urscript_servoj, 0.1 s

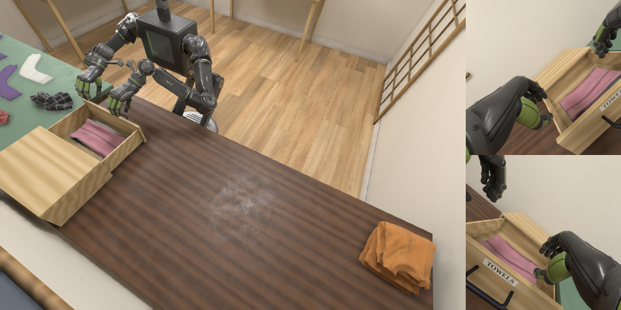R joints 59 27 -50 123 16 -89 52, 531 -61 194, 49 9 -87, 86 16 49, 34, tips 15 22 125, 21 71 125, 4 71 125, -13 72 122, -27 73 109. L joints 62 38 -40 118 39 -84 40, 542 138 218, 36 -9 -93, -90 24 -37, 34, tips 15 -22 124, 21 -71 125, 4 -72 125, -12 -71 121, -27 -74 109. Torso joints 315. Base. Camera 903 868 886, -51 -24 -83, -49 87 5
servoj([1.0242, 0.4739, -0.8751, 2.1455, 0.2843, -1.5490, 0.9025]) # right
rq_move(164) # right
set_thumb([0.015, 0.022, 0.125]) # right
set_index([0.021, 0.071, 0.125]) # right
set_middle([0.004, 0.071, 0.125]) # right
set_ring([-0.013, 0.072, 0.122]) # right
set_little([-0.027, 0.073, 0.109]) # right
servoj([1.0829, 0.6691, -0.7024, 2.0671, 0.6882, -1.4744, 0.6928]) # left
rq_move(164) # left
set_thumb([0.015, -0.022, 0.124]) # left
set_index([0.021, -0.071, 0.125]) # left
set_middle([0.004, -0.072, 0.125]) # left
set_ring([-0.012, -0.071, 0.121]) # left
set_little([-0.027, -0.074, 0.109]) # left
set_torso([0.315])
set_base([0.000, 0.000, 0.0000])

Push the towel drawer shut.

servoj([0.9794, 0.4425, -0.9457, 2.2209, 0.1242, -1.6088, 0.9669]) # right
set_little([-0.027, 0.074, 0.109]) # right
servoj([1.0618, 0.7246, -0.6643, 2.1500, 0.7118, -1.5075, 0.7243]) # left
